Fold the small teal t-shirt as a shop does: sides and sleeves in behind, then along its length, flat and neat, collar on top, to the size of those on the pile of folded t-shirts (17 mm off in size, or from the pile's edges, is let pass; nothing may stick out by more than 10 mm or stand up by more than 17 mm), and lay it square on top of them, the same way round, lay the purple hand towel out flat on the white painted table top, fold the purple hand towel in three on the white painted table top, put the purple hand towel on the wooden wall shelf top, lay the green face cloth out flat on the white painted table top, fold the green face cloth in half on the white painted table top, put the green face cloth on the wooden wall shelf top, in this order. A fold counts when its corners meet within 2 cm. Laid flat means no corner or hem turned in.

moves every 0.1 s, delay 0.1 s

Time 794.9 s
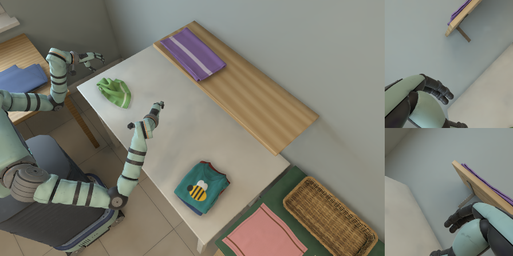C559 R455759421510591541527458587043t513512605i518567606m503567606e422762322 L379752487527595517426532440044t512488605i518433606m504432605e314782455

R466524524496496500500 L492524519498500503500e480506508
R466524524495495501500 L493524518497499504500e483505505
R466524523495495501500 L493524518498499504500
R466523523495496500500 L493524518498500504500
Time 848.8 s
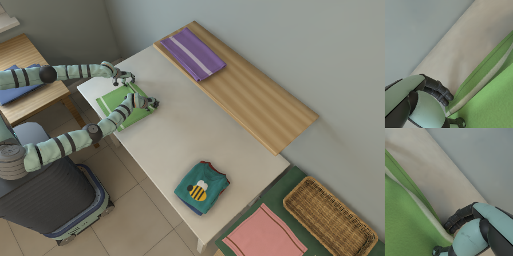C559 R440816467500600500572499570031t513519604i517562605m503564605e389753388 L402816513500600500423501436033t514481604i517436605m503436605e314756477

hold
Rt500497501i500502501m500501501 Lt499504501i500498501m500498501
R499499499t499488503i500511502m500510502 L498500500t499513502i500489502m500489502
Rt499478502i500521501m500519501 L499500500t499524501i500482501m500479501
R500500499t500476499i500521499m500521500 L499501500t500525499i500481499m500478500
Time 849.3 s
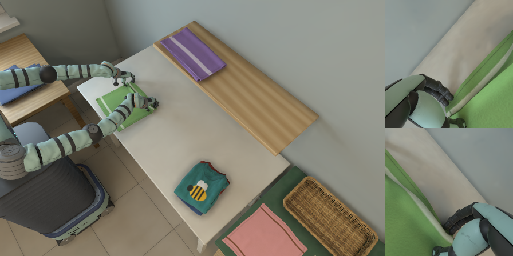C559 R440816467500600500571499570041t513514606i517568607m503567606e388752388 L402816513501600500423501436044t513487605i517430607m503431606e315755476

R500501499t500479496m500518498 L499502500t500521496i500485497m500482498
R500501499t500485496 L499501500t500517496i501488497m500486498
R499500499t499489497m500503500 L499500500t499513496i500496499m500494499
R499499499t500493498m500499501 L499499499i500500501m500501500
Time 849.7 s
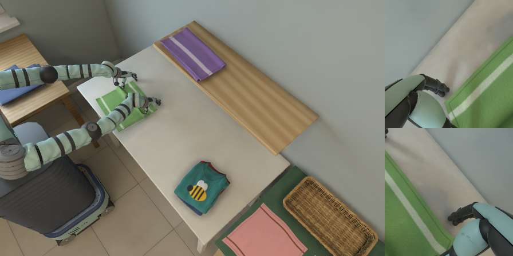C559 R441817468500600500572500570081t514491604i517585605m503588605e386752391 L403817514500600500423500436081t513512603i518410604m503409605e317754475

Rt499497499 L499498499t499503498i500503501
R498498499t499500500 Lt499500500m500503501
Rt498502501m501499500 L498498499t499497500
Rt498504501 Lt499496501m500502500
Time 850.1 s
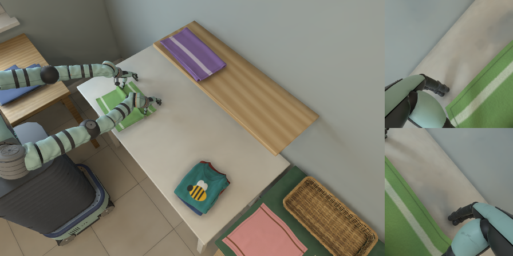C559 R441817468500600500572500570081t513486602i517585605m503586606e384751394 L404817514500600500423500436081t513516601i518415605m503411605e319752472

R498499497t498505501 L497500498t499495501
Rt499505502 Lt500495502
Rt499505502m499500500 L496500498t500495502m501501500
Rt499506502 Lt500494502
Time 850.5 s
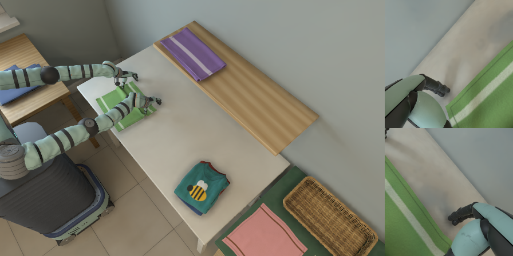C559 R441817468500600500572500570081t513489603i517585605m504586605e383751394 L404817514500600500423500436081t513513602i518415606m503412605e320752471

Rt499506502 Lt500493502m501501501
Rt499506502 Lt500492502
Rt499506501 Lt500492502
Lt500492502
R499500498t500505501 Lt500492502
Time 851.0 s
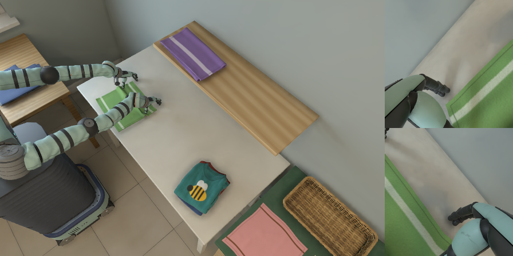C559 R441817468500600500572500570081t512492604i517585605m503586605e383751394 L404817514500600500423500436081t513509603i518415606m504412605e320752471

Rt500505501 Lt500492502m500502500
L498501499
Lt499494501
Lt499495500m499501500
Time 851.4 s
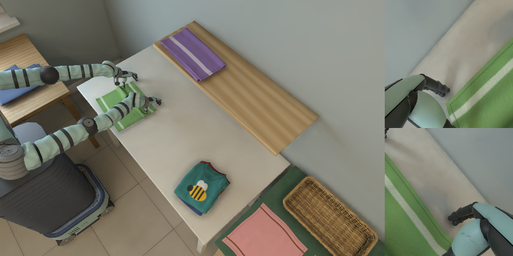C559 R441817468500600500572500570080t512493604i517585605m503586605e383750395 L404817514500600500423500436081t513508604i518415605m504413605e321751471

Rt500505501 Lt499496500
R500496500501500499500 L499498500501500499500
R499490499502500497500 L498492500502500497500
R496485496504501496500t500504500 L494486497504501495500t500498500m500499500
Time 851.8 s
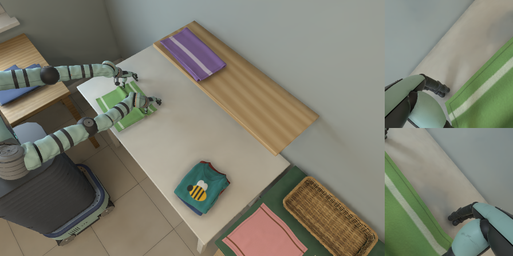C559 R441816469501600501572499570077t512496605i517585605m503586605e386751391 L404816514501600500423501436079t512505604i518414605m503413605e318753474

R491481492505502495500t500499500 L490480493505501495500t500502500
R486477489505502495500t500496500 L487477490504500495500t501504500
R482478486504501497500t500495500 L484477488503500496500t501504500e475507519
R485483489502501499500 L485483490e482503514
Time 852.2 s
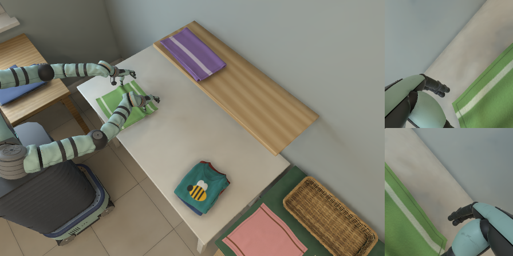C559 R438808466508599507573489568078t512495605i517585605m503586605e397753374 L401808512508599507423510437081t512507604i518414605m503413605e303760486

R493491495 L492492494500500499500t500501500
hold
hold
hold
